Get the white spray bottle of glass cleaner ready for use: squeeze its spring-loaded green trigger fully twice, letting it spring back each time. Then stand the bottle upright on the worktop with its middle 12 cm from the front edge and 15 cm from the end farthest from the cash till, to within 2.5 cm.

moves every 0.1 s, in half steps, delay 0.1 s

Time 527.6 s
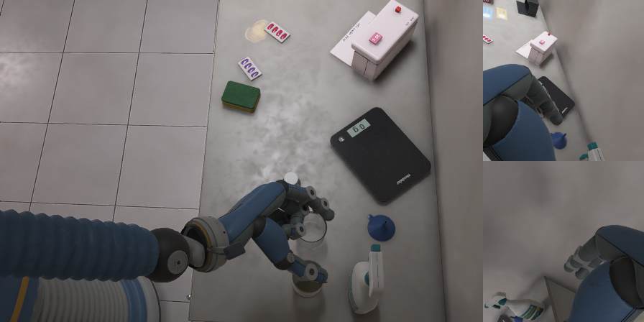C569 R452725194535534587583533454154t526483696i537667699m507668700r478668694e308645119 L516735299574560470483474405066t527488698i527362700m511430620r481436606e378615287

L534518464494488511500e583516570
L540522462492488512500e588530561
L536522468493490510500
L528520480494492507500
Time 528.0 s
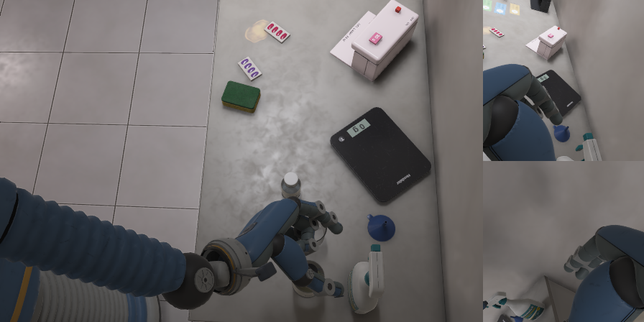C569 R452725194535534587583533454154t526483696i537667699m507668700r478668694e307646119 L523739292572565475494470405066t527488698i527362700m511430620r481436606e392616300

hold
L504502500496500502500
hold
hold
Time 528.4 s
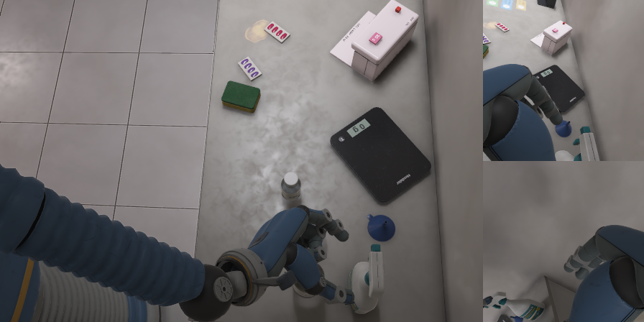C569 R452725194535534587583533454154t526483696i537667699m507668700r478668694e307645119 L525741291571566476497469405066t527488698i527362700m511430620r481436606e395618301

hold
hold
hold
hold
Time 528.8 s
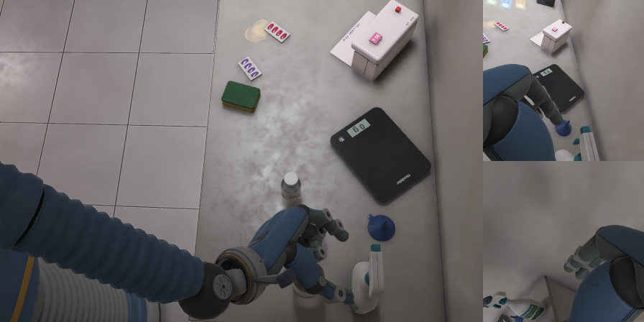C569 R452725194535534587583533454154t526483696i537667699m507668700r478668694e307645119 L525741291571566475496468405066t527488698i527362700m511430620r481436606e395618302

L498496505
L498494505
hold
hold
hold
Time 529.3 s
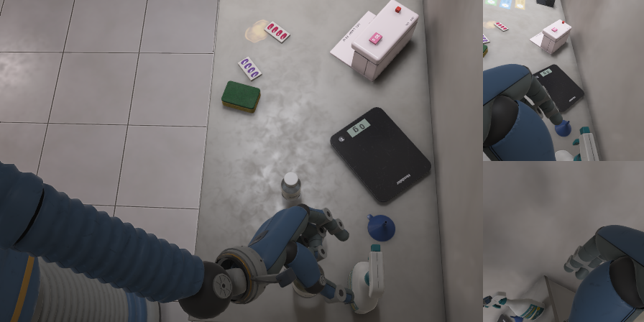C569 R452725194535534587583533454154t526483696i537667699m507668700r478668694e307645119 L525740291571566475496468405066t527488698i527362700m511430620r481436606e395618303

L505508502
L512518503
L526534503
L537544503
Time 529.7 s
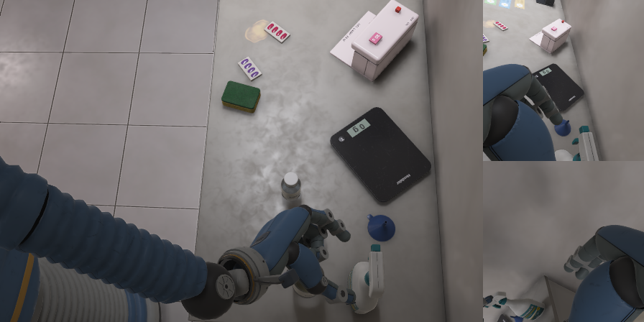C569 R452725194535534587583533454154t526483696i537667699m507668700r478668694e307645119 L527743291571566475496468405066t527488698i527362700m511430620r481436606e397620302

L545552501499500498500
L546552499
L544548495
L539542493
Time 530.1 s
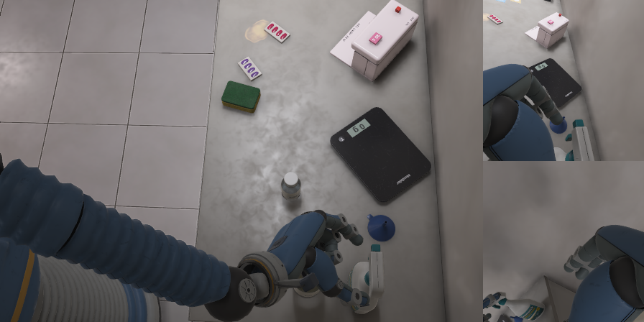C569 R452725194535534587583533454154t526483696i537667699m507668700r478668694e307645119 L535752290571566475496468405066t527488698i527362700m511430620r481436606e405629301

L532534494
L526526495e536554492
L519516498
L511508499
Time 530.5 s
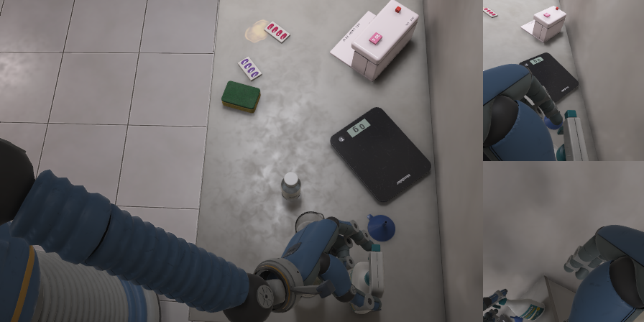C569 R452725194535534587583533454154t526483696i537667699m507668700r478668694e307645119 L540757289571566475496468405066t527488698i527362700m511430620r481436606e410635300

hold
hold
hold
hold
hold
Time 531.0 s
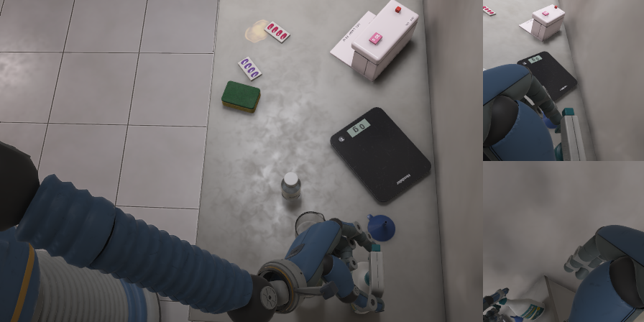C569 R452725194535534587583533454154t526483696i537667699m507668700r478668694e307645119 L541758289571565475496468405066t527488698i527362700m511430620r481436606e410636300

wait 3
L496498502t500492500i500509500
L498498501498500501500t500488500i500512500
L497498499496500500500t500489500i500512500
L497498499494500501500t500503500i500512500
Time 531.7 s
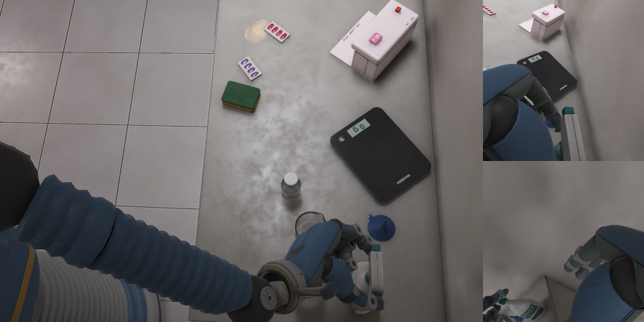C569 R452725194535534587583533454154t526483696i537667699m507668700r478668694e307645119 L541758288571565475496468406055t527481698i526371700m511430620r481436606e410636300

L497500499492500502500t500492499i501509499m500500498r500500498
L498500496492502502500t501480498i502518498m500501495r500500495
Lt502468496i503523496m500501495
L497498499496500500500t502473497i503524497m500501495r500500495
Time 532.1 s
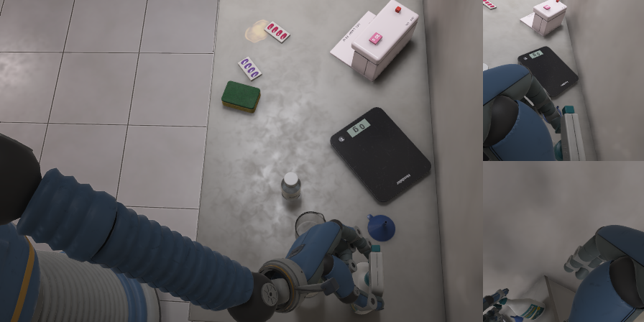C569 R452725194535534587583533454154t526483696i537667699m507668700r478668694e307645119 L541758287571565472496464407049t527478698i527376699m511430617r481435603e410635302

L497496503497500499500t501471496i503528496m500500495r500500495
Li504528495m500500495r500499495
Lt500473496i503528495m500500495r500499496
Lm500500495r500499496
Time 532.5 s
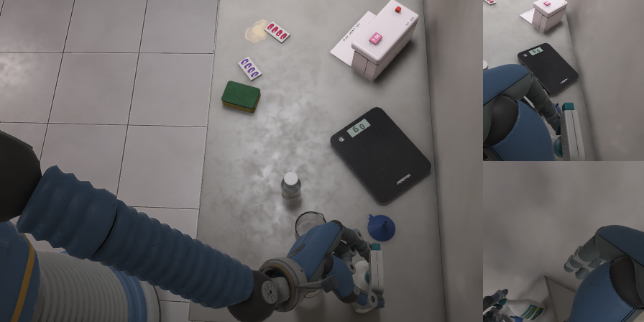C569 R452725194535534587583533454154t526483696i537667699m507668700r478668694e307645119 L541758287571564471496462408043t528474698i527379700m511431609r481435596e411635302

Lm500500495r500499496
Lm500500495r500499496
L497496503502500499500t500486498i502514498m500500499r500500499
L497496508506500499500t501500500i500501500m500500503r500501503
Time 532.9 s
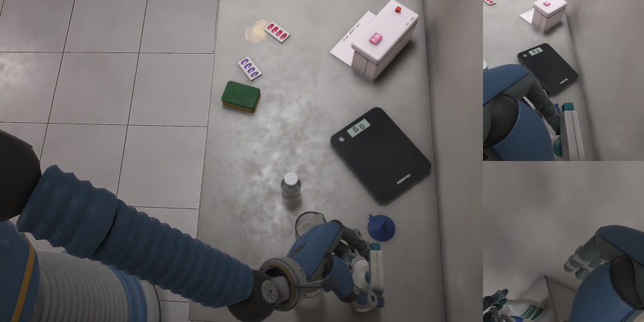C569 R452725194535534587583533454154t526483696i537667699m507668700r478668694e307645119 L541758287571564471496462407043t527474698i526379700m511431604r481433591e411635303

L498494510509500500500t500502500i500499500
L499494512511500499500t500502500i500498500r500500502
Lt500501500i501500500
Lt501504500i501497500m500500503r500500503
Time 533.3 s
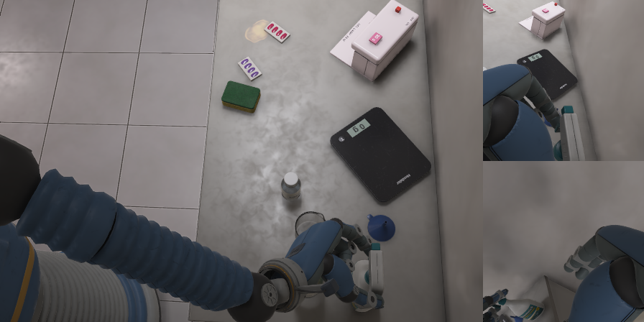C569 R452725194535534587583533454154t526483696i537667699m507668700r478668694e307645119 L541758289571566474496468405054t527481698i526371700m511431607r481434595e410636301

Lt500509500i500491500m500500508r500501507
L496498502500500500500i500491500m500500509r500501509
Lt500503500i500493500m500499507r500501507
Lt500499500i500501500m500499504r500500504
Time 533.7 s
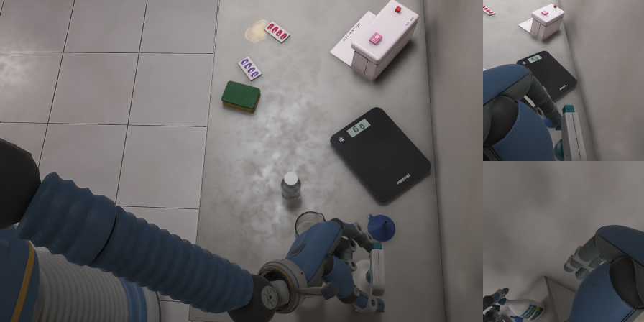C569 R452725194535534587583533454154t526483696i537667699m507668700r478668694e307645119 L541758288571566475496468405066t527488698i526361700m511431617r482436604e410636300

Lt500495500i500504500m500499503r500500503
L502498508t500488500i500511500
L502498510497500499500t500489500i500511500
L502498510496500500500t500490500i500511500
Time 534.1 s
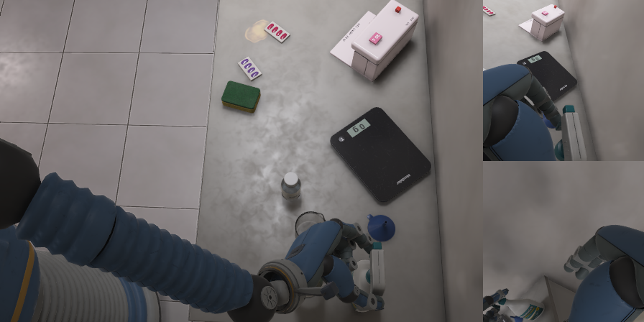C569 R452725194535534587583533454154t526483696i537667699m507668700r478668694e307645119 L541758289571566475496468405055t527480698i526369700m511430619r481436607e410636301

L501498506494500501500t500497500i501503500r500500499
L501498502492500502500t501486499i502513499m500500496r500499496
L499498498492500502500t502475497i503523497m500501495r500500495
Lt502472496i502526497m500501495r500500495
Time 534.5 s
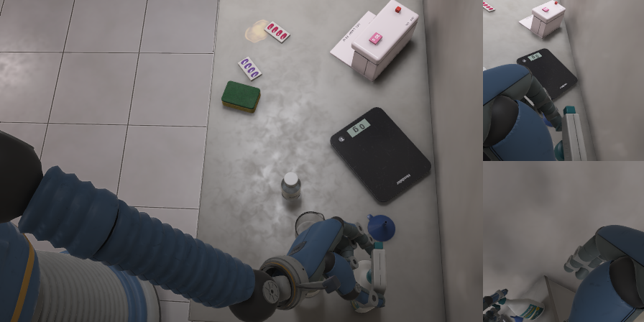C569 R452725194535534587583533454154t526483696i537667699m507668700r478668694e307645119 L541758289571565473496465406052t527479698i527372700m511430617r481435604e411635302

L498498501496500500500t501470495i503528496m500500495r500500495
Lt500472495i503528495m500500495r500499495
Lm500500495r500499496
Li504528495m500500495r500499496
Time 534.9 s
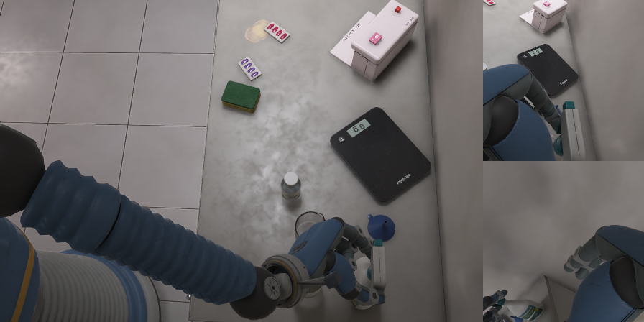C569 R452725194535534587583533454154t526483696i537667699m507668700r478668694e307645119 L541758288571565471496462407042t527471698i526377699m511430610r481434597e411635304

Lm500500495r500499496
Lm500500495r500499496
hold
L497496503502500499500t501486498i502514498m500500499r500500499
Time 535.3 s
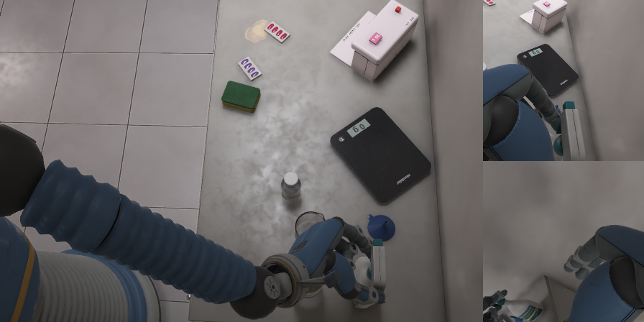C569 R452725194535534587583533454154t526483696i537667699m507668700r478668694e307645119 L541758289571565471496462407042t527471698i526377699m511430604r481433592e411635304

L495494504506500499500t501500500i499500500m500500503r500501502
L496494506510502498500t500502500i500499500m500500503
L496494506510502498500t500503500i500499500
L498496505508504498500t501501500i501501500
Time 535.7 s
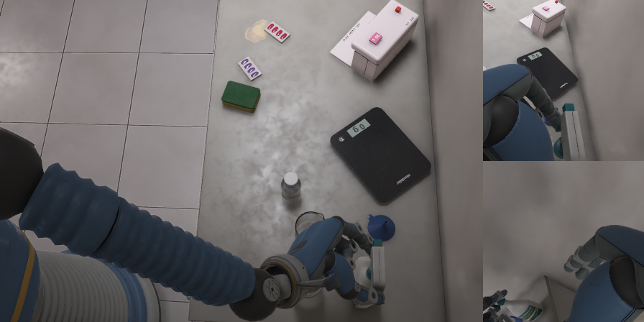C569 R452725194535534587583533454154t526483696i537667699m507668700r478668694e307645119 L541758289571565473495466406052t526477698i526370700m511430606r481434594e411635302

L498494505506508499500t501506500i500498500m500500503r500500503
L497492508506518499500t501511500i501492500m500500508r500501507
L493488510507530497500t501510500i501491500m500500510r500501509e491496491
L493484514509540496500t500504500i501493500m500500508r500501508e484490485
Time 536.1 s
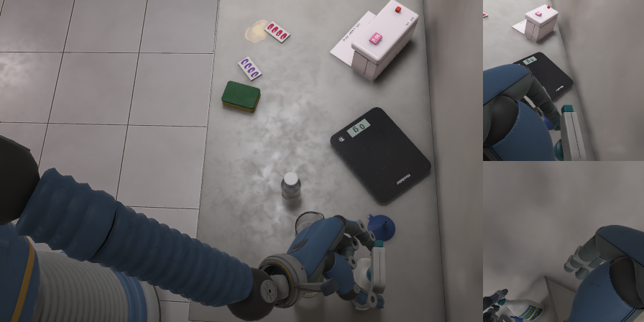C569 R452725194535534587583533454154t526483696i537667699m507668700r478668694e307645119 L541757290569566471490470405063t527486698i526364700m511430612r481435599e410635301

L493482514511546495500t500499500i500501500m500500505r500500505e479494474
L493480514512544497500i499504500e485498478
L494486511513536499500i499504500r500500501e495502489
L495488513510530498500i500502500m500499501r500500501e508500512
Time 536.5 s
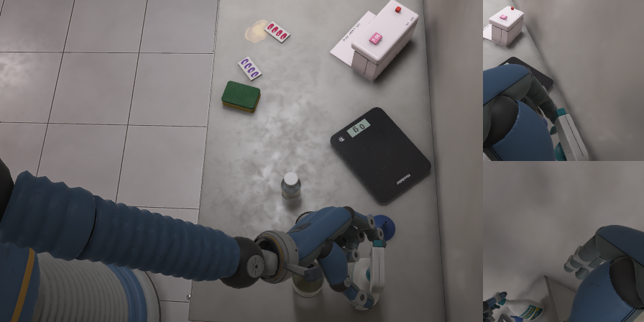C569 R452725194535534587583533454154t526483696i537667699m507668700r478668694e307645119 L540755291561567457463476410064t527487698i526363700m511430619r481435606e404631296

L497490512510528498500e525492550
L498490514508530498500e544482599
L500488513508534498500e549480625
L501484517508538498500e548486637
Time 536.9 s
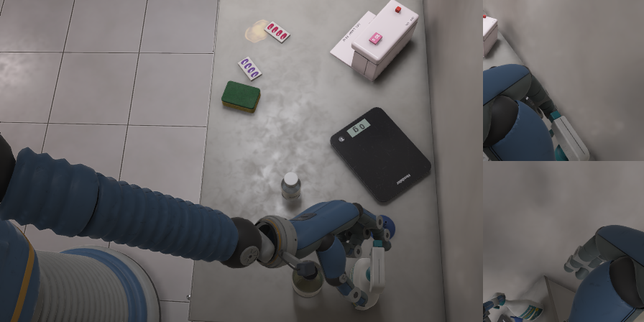C569 R452725194535534587583533454154t526483696i537667699m507668700r478668694e307645119 L540753291554569452448482416064t527487698i526364700m511430620r481435606e408627309

L502482514509544496500e546496642
L504480514509546496500e542504644
L505480511509548496500
L507480510510548498500
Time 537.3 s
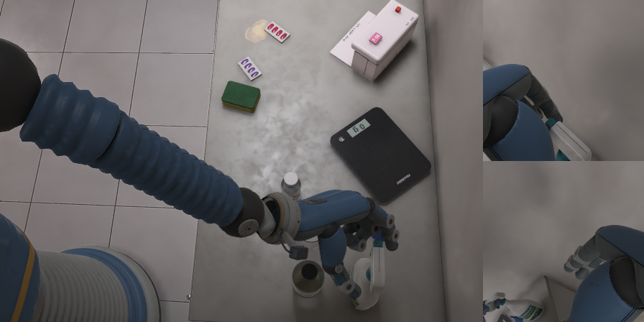C569 R452725194535534587583533454154t526483696i537667699m507668700r478668694e307645119 L540751292542571444429488431064t527487698i527364700m511430620r481435606e413624332

L508480512512548497500
L508480512512548497500
L509478509512548497500
L509480509510548498500
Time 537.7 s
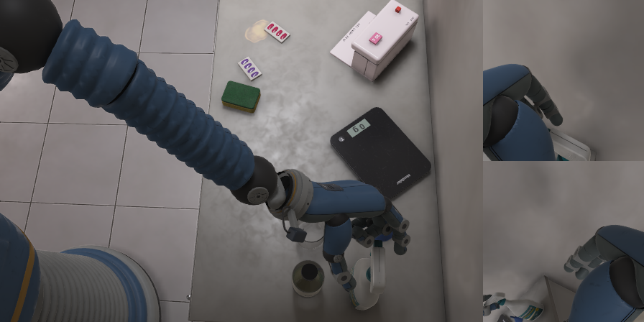C569 R452725194535534587583533454154t526483696i537667699m507668700r478668694e307645119 L541748293527575440412493452064t527487698i527364700m511430620r481435606e416626352

L510478507509548496500
L509480509509548496500
L510480507511548495500
L511484504511546495500
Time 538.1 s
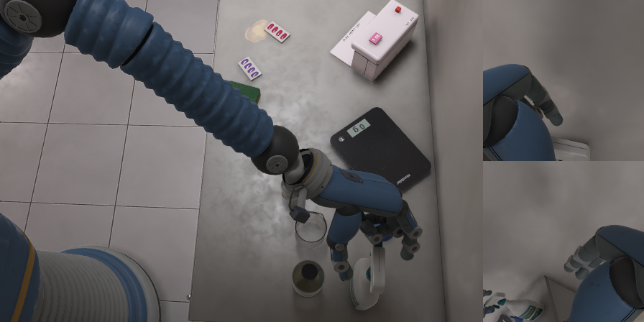C569 R452725194535534587583533454154t526483696i537667699m507668700r478668694e307645119 L542746294511579440402497478064t527487698i527364700m511430620r481435606e419632367

L511488499511546495500
L507494497509538496500
L505496496506530495500
L498498496503518497500
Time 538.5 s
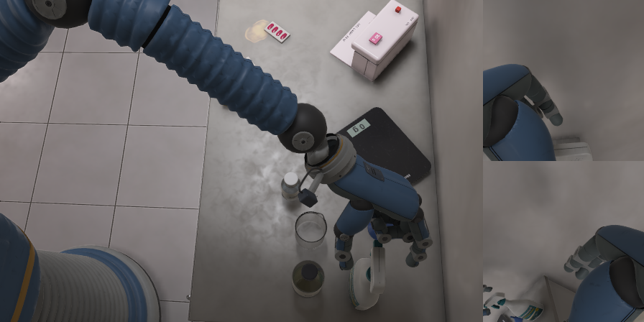C569 R452725195535534587583533454154t526483696i537667699m507668700r478668694e307645119 L544745294498583444400499502064t527487698i527364700m511430620r481435606e422641374

L497498497
hold
hold
hold
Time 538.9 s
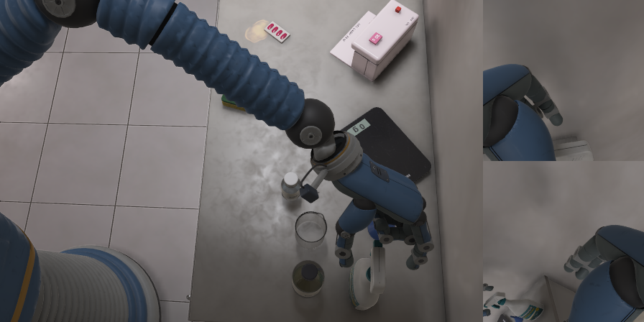C569 R452725195535534587583533454154t526483696i537667699m507668700r478668694e307645119 L544745294497583444400500506064t527487698i527364700m511430620r481435606e423643376

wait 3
L495494498
L494494496
hold
hold
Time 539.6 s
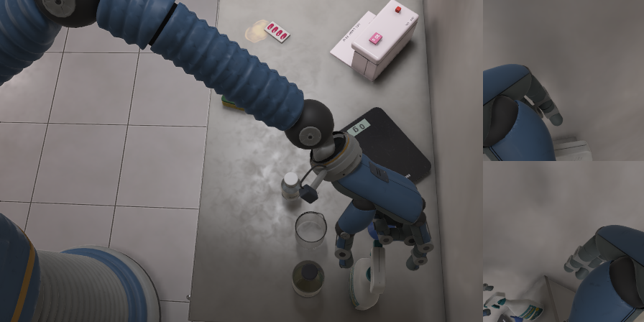C569 R452725195535534587583533454154t526483696i537667699m507668700r478668694e307645119 L544745293497583444400500505064t527487698i527364700m511430620r481435606e422643376

hold
L497496499i500501500
L497504495t500491500i500510500
L498512490t500488500i500512500
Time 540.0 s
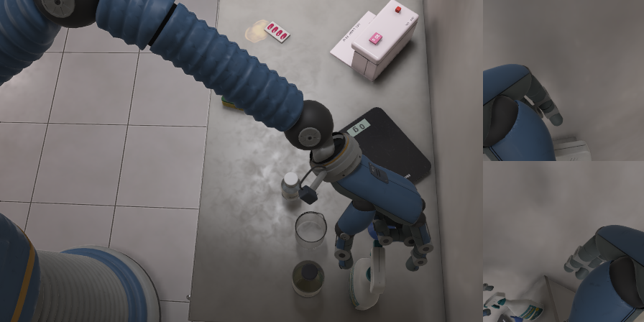C569 R452725195535534587583533454154t526483696i537667699m507668700r478668694e307645119 L544745293497583444400500505061t527485698i527367700m511430620r481435606e423643376

L498520486500502500500t499488500i500512500
L500520485t499490500i500512500
L499516487t500491500i501512500
L498512492t500491500i501512500
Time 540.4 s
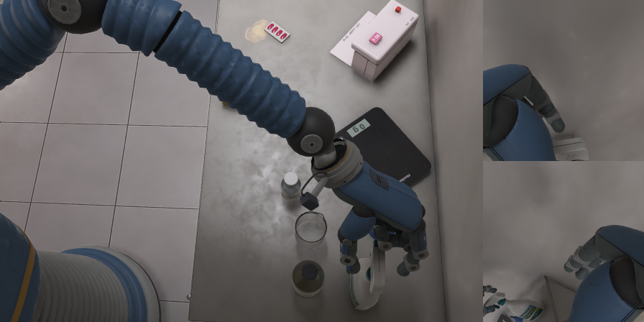C569 R452725194535534587583533454154t526483696i537667699m507668700r478668694e307645119 L544749291496583444400500506040t526472698i527382700m511430620r481435606e424645375

L496506495t500490500i501512500
Lt500489500i501511500
Lt500488500i501512500
Lt500488500i501511500
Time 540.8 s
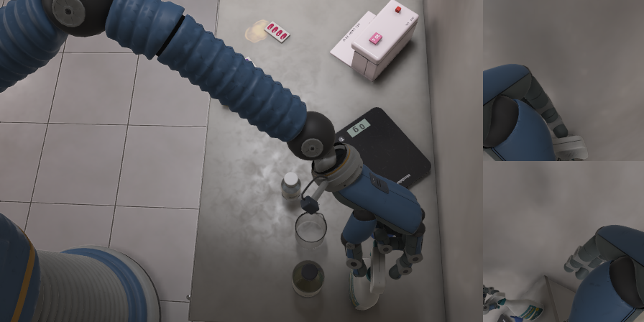C569 R452725195535534587583533454154t526483696i537667699m507668700r478668694e307645119 L544750290496583444400500506017t526457698i529398700m511430620r481435606e425646374

Lt500489500i500505500
Lt500495500i500501500
Lt500496498i501507498m500500498r500500499
Lt501487495i503518494m500501495r500500495
